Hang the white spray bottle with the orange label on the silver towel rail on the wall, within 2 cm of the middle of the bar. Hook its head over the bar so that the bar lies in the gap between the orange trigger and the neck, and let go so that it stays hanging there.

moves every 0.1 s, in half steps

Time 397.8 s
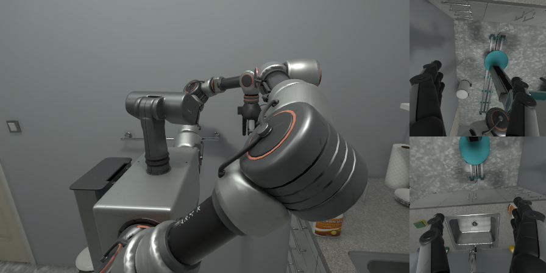C519 R553572386500600500513500599126t500425645i523574647m500574647r477574647e523529308 L544581475500600500487500401126t500576645i523426647m500426647r477426647e488541535

hold
B501500503
B505500512
B511500524
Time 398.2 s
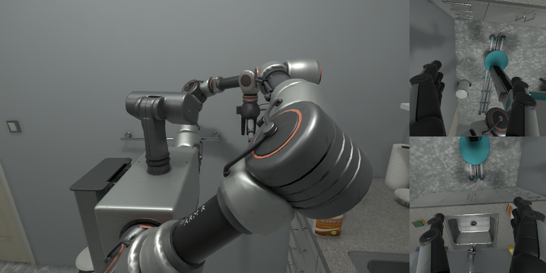C519 R554571388500600500511500599126t500425645i523574647m500574647r477574647e525529309 L543580477500600500489500401126t500576645i523426647m500426647r477426647e487541535

B516500535
B521499545
B525498555
B529497563
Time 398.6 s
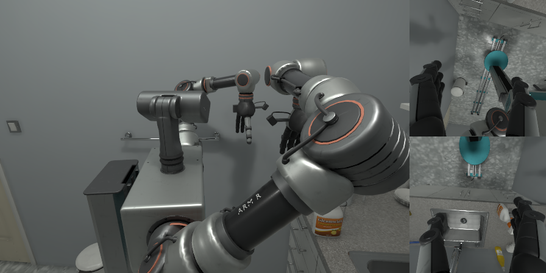C519 R565572402500600500496500600126t500425645i523574647m500574647r477574647e545529318 L540581488500600500504500400126t500576645i523426647m500426647r477426647e477541538

B532495569
B534493573
B534491575
B534489576
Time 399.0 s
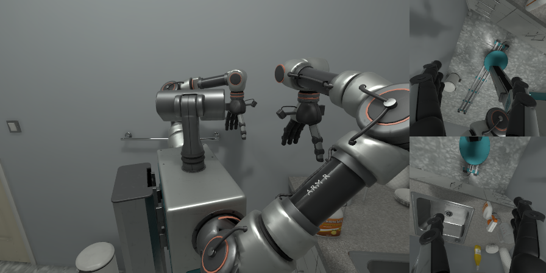C519 R576572423500600500473500596126t500425645i523574647m500574647r477574647e575529336 L532581501500600500527500404126t500576645i523426647m500426647r477426647e460541535

B533488575
B531486572
B527485567
B524486560
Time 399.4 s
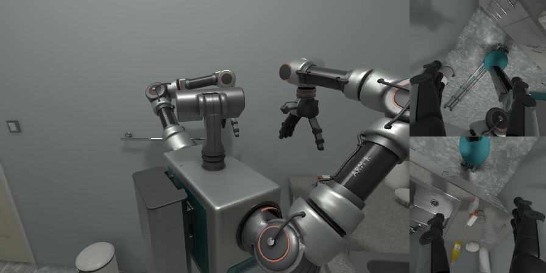C519 R581572440500600499455500589126t500425645i523574647m500574647r477574647e600529358 L523581508500600500545500411126t500576645i523426647m500426647r477426647e444541527

B520487552
B515488543
B511491533
B507495521
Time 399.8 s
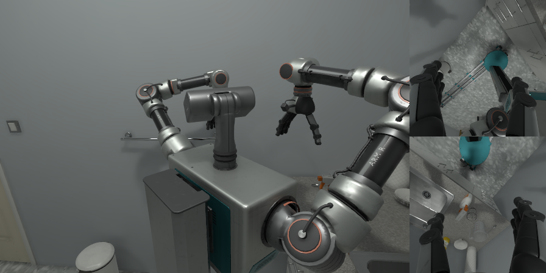C519 R583572451500600500443500582126t500425645i523574647m500574647r477574647e612529372 L515581510500600500557500418126t500576645i523426647m500426647r477426647e435541518

B503497509
hold
hold
hold
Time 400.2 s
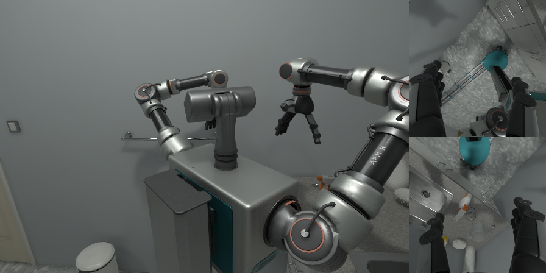C519 R582572451500600500442500582126t500425645i523574647m500574647r477574647e614529373 L515581510500600500558500418126t500576645i523426647m500426647r477426647e434541516

hold
hold
R509506498502488499500t500504500i500496500m500496500r500496500
R518510495504472499500t500510500i500490500m500490500r500490500
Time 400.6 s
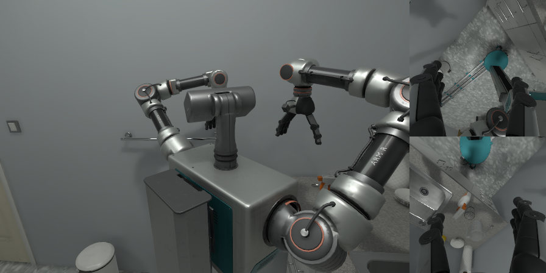C519 R584572451501600501437500578126t500427645i523571647m500571647r477571647e614530373 L515581510500600500558500418126t500576645i523426647m500426647r477426647e434541516

R529516494507456498500t500511500i500488500m500488500r500488500
R538522492507444496500t500510499i500489499m500489499r500489499
R542524493507440496500t500508499i500490499m500490499r500490499e542540479
R540524493509440496500t500507500i500489500m500489500r500489500e540540476
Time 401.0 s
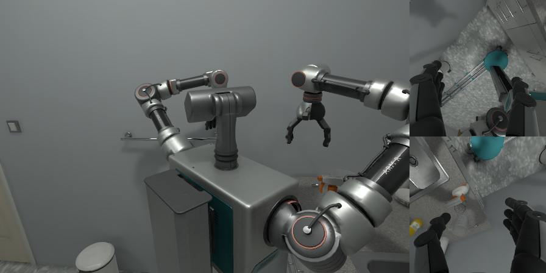C519 R592577450501600507411498545101t500438645i523557646m500557646r477557646e623538370 L515581510500600500558500418126t500576645i523426647m500426647r477426647e434541516

R538522492509440496500t500506500i500488500m500488500r500488500e540546476
R540522491509440496500t500507500i500487500m500487500r500487500e540548478
R542524491509440496500t500508500i500489500m500489500r500489500e538550478
R542524493509440498500t500508499i500495500m500495500r500495500e533550478
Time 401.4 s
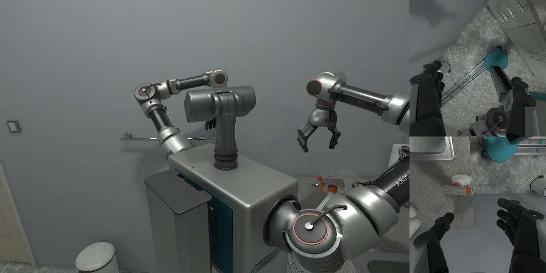C519 R601582448498599515400498500080t500446645i523543646m500543646r477543646e632548364 L515581510500600500558500418126t500576645i523426647m500426647r477426647e434541516

R540524493508440500500t500509499i500496500m500496500r500496500
R540524493508440500500t500510500i500498500m500498500r500498500
R542524493508440502500t500501500i500497500m500497500r500497500
R542522493507440504500t500510500i500493500m500493500r500493500
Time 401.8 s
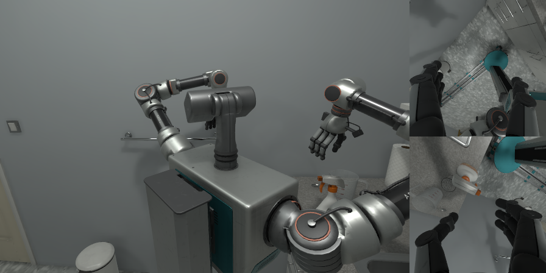C519 R609587447489598518411498455070t500453645i523541647m500541647r477541647e639561360 L515581510500600500558500418126t500576645i523426647m500426647r477426647e434541516

R542522493507440504500t500503500i500499500m500499500r500499500e518544489
R542524493507440506500t500501500e515542492
R539524495507438506500t500501500i500503500m500503500r500503500e513542499
R539524495507438506500
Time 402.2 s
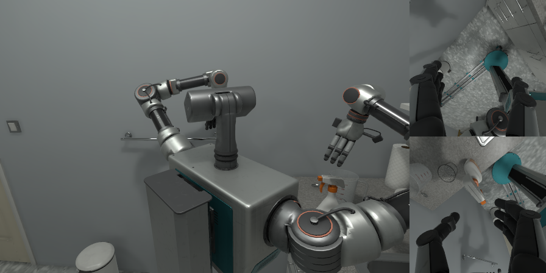C519 R618592445476596515441497419066t500456645i523540647m500540647r477540647e642571359 L515581510500600500558500418126t500576645i523426647m500426647r477426647e434541516

R541524495507440506500e505524504
R539524495507442506500e501508502
R531516494505452504500e500508506
R522512496503466503500e501512511
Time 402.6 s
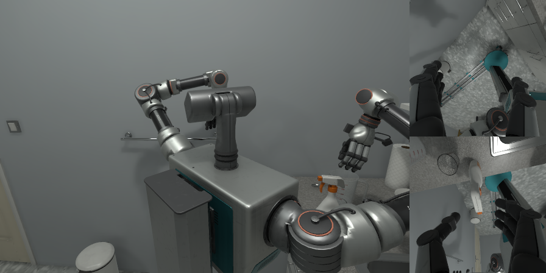C519 R626597444467594507477499403066t500457645i523540647m500540647r477540647e643575360 L515581510500600500558500418126t500576645i523426647m500426647r477426647e434541516

R511506499502482501500
R504502501
hold
hold
R493514502t500503500i500497500m500497500r500497500
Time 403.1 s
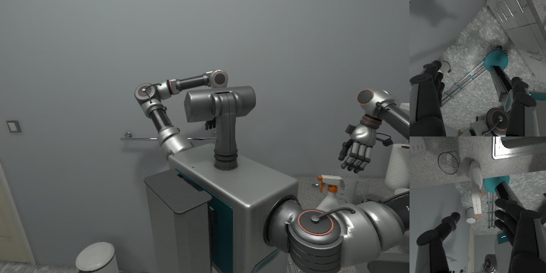C519 R627597444467594506482500402066t500457645i523540647m500540647r477541647e643576361 L515581510500600500558500418126t500576645i523426647m500426647r477426647e434541516

R484532504t500508500i500492500m500492500r500492500
R480550505500498500500t500512500i500488500m500488500r500488500
R476560505t500512500
R476558505t500507499i500497500m500497500r500497500
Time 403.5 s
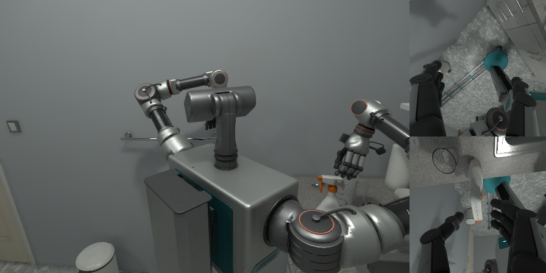C519 R623606445467594506483500402051t500464645i523533647m500533647r477533647e644581361 L515581510500600500558500418126t500576645i523426647m500426647r477426647e434541516

R480550505t500501500i500499500m500499500r500499500e504524495
R487538502t500503500i500498500m500498500r500498500e502514492
R489526501t500512498i500493499m500493499r500493499
R496512501t500502500i500498500m500498500r500498500
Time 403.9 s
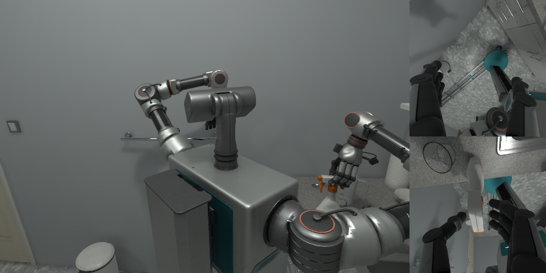C519 R619616446467594506483500402040t500470645i523528647m500528647r477528647e645585360 L515581510500600500558500418126t500576645i523426647m500426647r477426647e434541516

R500504500t500506499i500497500m500497500r500497500
Rt500496500i500502500m500502500r500502500
Rt500497500
Rt500501501i500498500m500498500r500498500
Rt500503500i500496500m500496500r500496500
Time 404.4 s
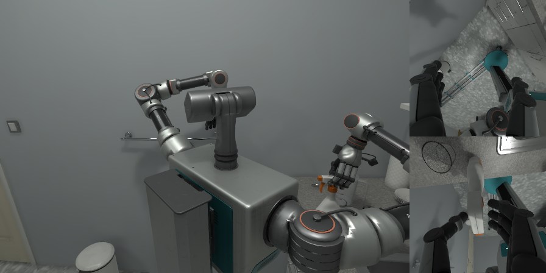C519 R619617446467594506483500402038t500472644i523527646m500527646r477527646e645586360 L515581510500600500558500418126t500576645i523426647m500426647r477426647e434541516

hold
Rt500504500i500496500m500496500r500496500
Rt500504500i500496500m500496500r500496500
Ri500496500m500496500r500496500
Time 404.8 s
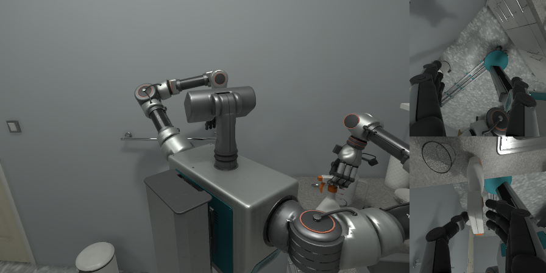C519 R619617446467594506483500402029t500476644i523522646m500522646r477522646e645586360 L515581510500600500558500418126t500576645i523426647m500426647r477426647e434541516

Rt500504500i500496500m500496500r500496500
Rt500499500i500496500m500496500r500496500
Ri500496500m500496500r500496500
Ri500496500m500496500r500496500
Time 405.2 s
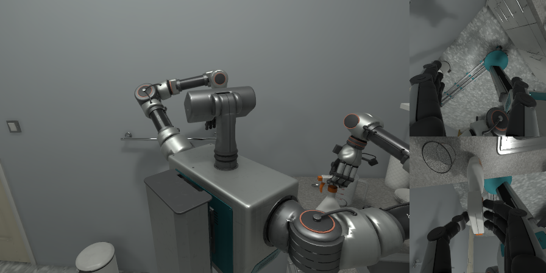C519 R619617446467594506483500402024t500477645i523518646m500518646r477518646e645586360 L515581510500600500558500418126t500576645i523426647m500426647r477426647e434541516

Ri500496500m500496500r500496500
Ri500496500m500496500r500496500
Ri500496500m500495500r500500501
Ri500501500m500501500
Rt500510497i500496498m500496498r500495498
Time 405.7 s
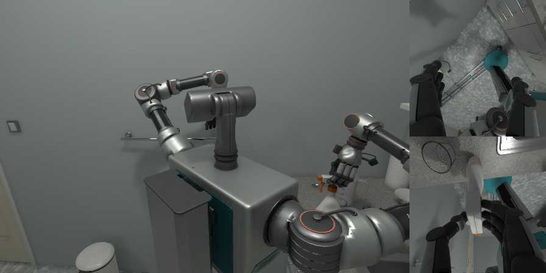C519 R619617446467594506483500402022t500475645i523514647m500514647r477516647e645586360 L515581510500600500558500418126t500576645i523426647m500426647r477426647e434541516

Rt500521492i500491496m500491496r500489495
Rt500527488i500486494m500486494r500485493
Rt500525489
Ri500486495m500486495r500486495
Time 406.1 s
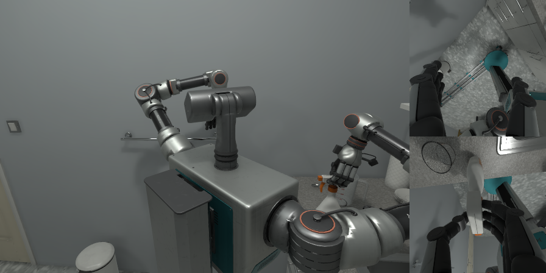C519 R619617446467594506483500402018t500478644i523514646m500514646r477514646e645586360 L515581510500600500558500418126t500576645i523426647m500426647r477426647e434541516

hold
hold
R498480501
R493458502502500501500
R489434503502504501500
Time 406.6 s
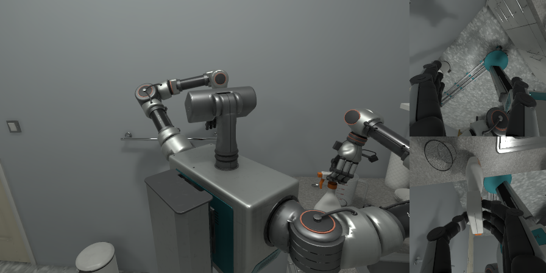C519 R618611446466594506482500402018t500478644i523514646m500514646r477514647e644584361 L515581510500600500558500418126t500576645i523426647m500426647r477426647e434541516

R487418502500510500500
R479424507500524500500e492454500
R471444513500540500500e493458496
R468460518499554502500e494466492
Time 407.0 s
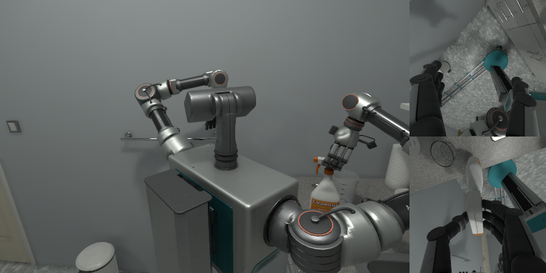C519 R613598448469594513460500408018t500478644i523514646m500514646r477514647e643575361 L515581510500600500558500418126t500576645i523426647m500426647r477426647e434541516

R465468521501562502500e493466488
R465472521502566501500e491462487
R464472523502568501500e489458495
R466476525500568500500e486458504
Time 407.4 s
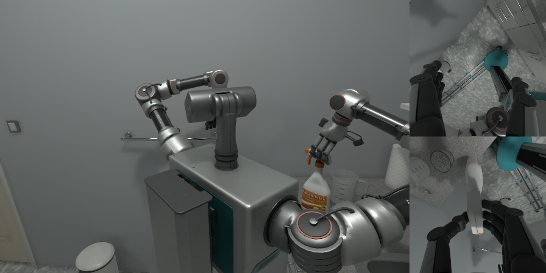C519 R606593454479594527420500440018t500478644i523514646m500514646r477514647e641567360 L515581510500600500558500418126t500576645i523426647m500426647r477426647e434541516

R466480530500566500500e484458512
R471484535502566501500e480456519
R474488538502568501500e477456529
R478492541499568502500e472456538
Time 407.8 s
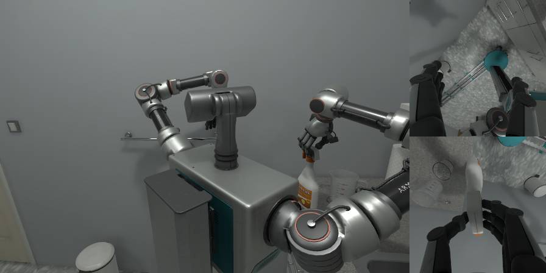C519 R600591462495594534401500487018t500478644i523514646m500514646r477514647e637558365 L515581510500600500558500418126t500576645i523426647m500426647r477426647e434541516

R477494543499566502500e466454544
R476496545500566500500e461454549
R476494545501568498500e455456554
R476494545502568499500e450458558
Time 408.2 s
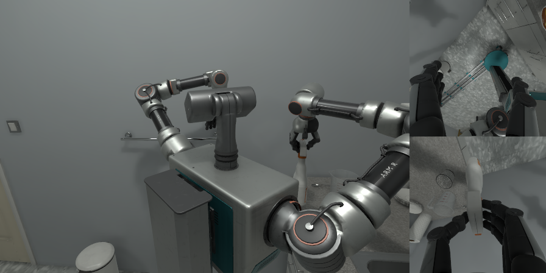C519 R596591471510594532405500531018t500478644i523514646m500514646r477514647e628548376 L515581510500600500558500418126t500576645i523426647m500426647r477426647e434541516

R479494544502564501500e448460558
R482494534500552500500e455470549
R487494523500538500500e465480536
R493494508500520500500t500524490i500485494m500485494e480490517
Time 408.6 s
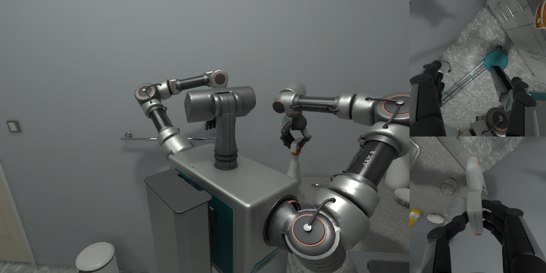C519 R593591479522594526425499566018t500478644i523514646m500514646r477514647e618542387 L515581510500600500558500418126t500576645i523426647m500426647r477426647e434541516

R498496499e494496505
Re498498499
hold
B499501500
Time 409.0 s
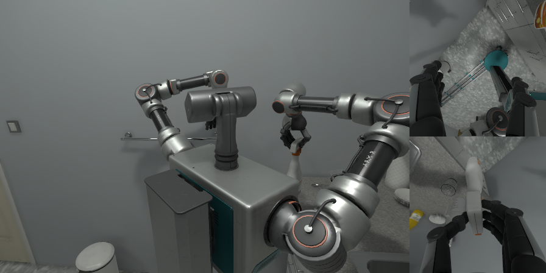C519 R593591479522594525426499568018t500478644i523514646m500514646r477514647e618541388 L515581510500600500558500418126t500576645i523426647m500426647r477426647e434541516

B496504505
B490509514
R494494500501500498500 B483516524
B476524533
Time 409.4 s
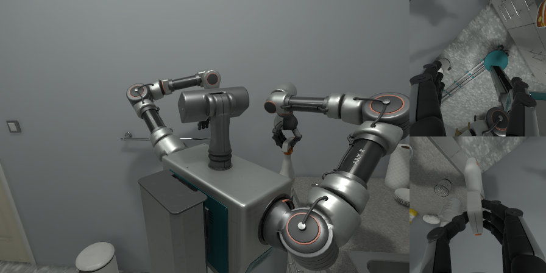C519 R582591485521594527423499564018t500478644i523514647m500514646r477514647e612541393 L503581512499600500562501421126t500576645i523426647m500426647r477426647e423541514

B470530542
B465536549
B462543554
R495492496 B461548558
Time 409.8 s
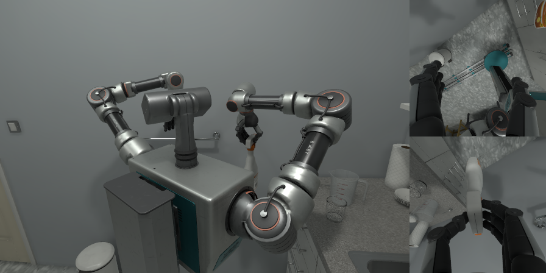C519 R548591499518594529415500553018t500478644i523514647m500514646r477514647e589541413 L466581514500600500572500430126t500576645i523426647m500426647r477426647e385541506

B462552562
B464555563
B466556563
B470556561
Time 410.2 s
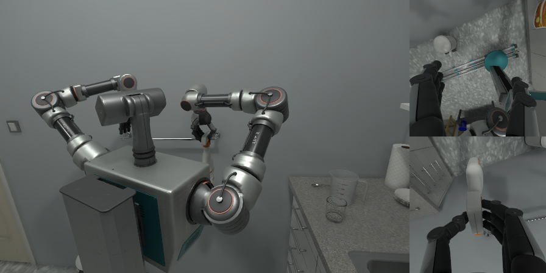C519 R490591517511594532406500533018t500478644i523514647m500514646r477514647e554541439 L407581515500600500585500448126t500576645i523426647m500426647r477426647e336541490

B474554557
B479549552
B484544546
B488537539
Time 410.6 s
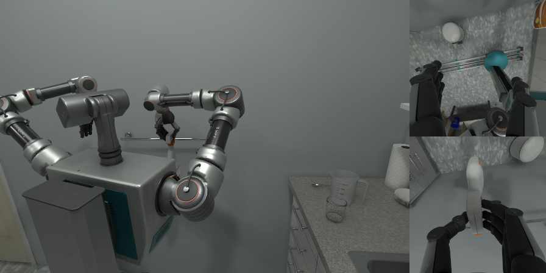C519 R448590526506594534402500518018t500478644i523514646m500514646r477514647e522541459 L366581511501600500592500461126t500576645i523426647m500426647r477426647e298541474

B491529530
B495520521
B498511511
hold
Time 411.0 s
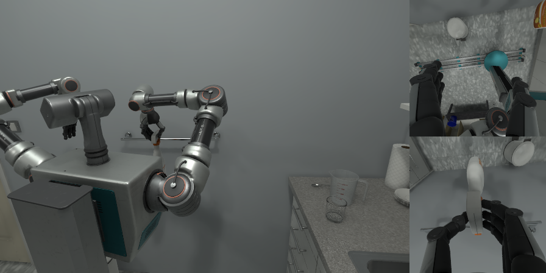C519 R433591528504594534401500513018t500478644i523514646m500514646r477514647e508541467 L352581509501600500594500466126t500576645i523426647m500426647r477426647e283541467

hold
hold
hold
hold
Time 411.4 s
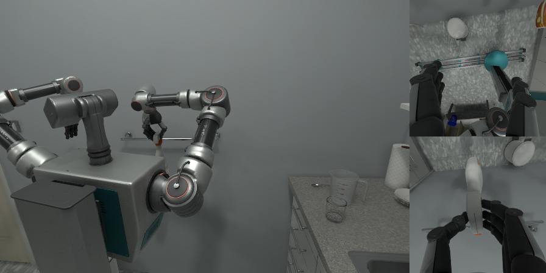C519 R436591528504594534401499513018t500478644i523513646m500514646r477514647e508541467 L354581509500600500594500466126t500576645i523426647m500426647r477426647e284541467

hold
hold
hold
Ri500485493m500485493r500488495
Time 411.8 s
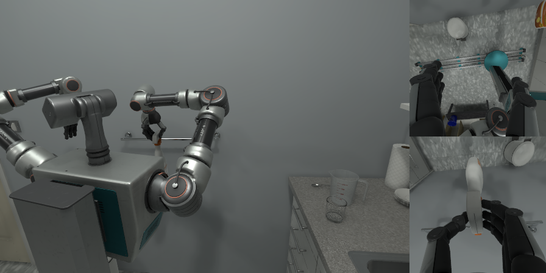C519 R435591528504594534401500513018t500478644i523513646m500514646r477514647e508541467 L354581509500600500594500466126t500576645i523426647m500426647r477426647e284541467

hold
R499496508
R501498527
R505504550
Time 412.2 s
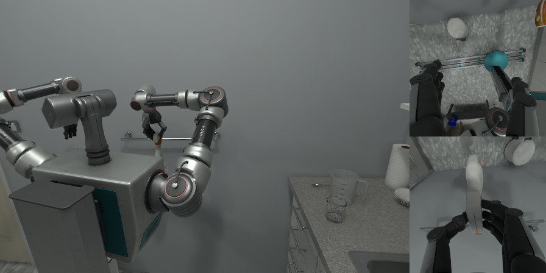C519 R435591532504594534401500513018t500478644i523513646m500513646r477514647e507542468 L353581509500600500594500466126t500576645i523426647m500426647r477426647e284541467

R508506573
R509508585
R511508586501500502500e464526529
R508506581501502502500e460522524
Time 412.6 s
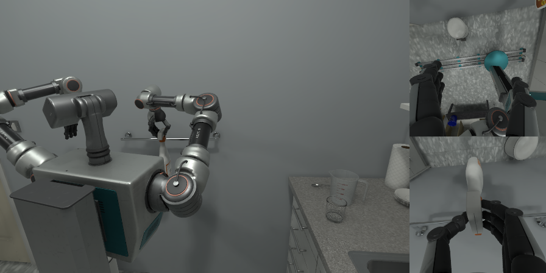C519 R437594551503594533401499513018t500478644i523513646m500513646r477514647e501549475 L354581509500600500594500466126t500576645i523426647m500426647r477426647e284541467

R508502573e458524524
R507500566e456524522
R508496561e455520518
R507496551e459516515
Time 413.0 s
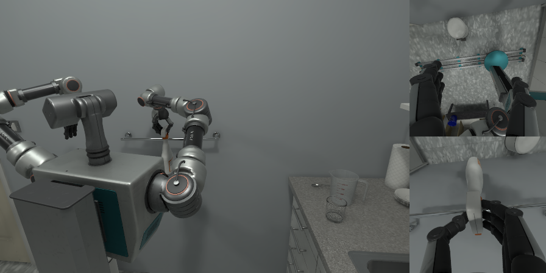C519 R439595566503594533401499514018t500478644i523513646m500513646r477514647e491554480 L354581509500600500594500466126t500576645i523426647m500426647r477426647e284541467

R505494537e468512511
R502492522e478506505
Re490500500
R500494497500500500500
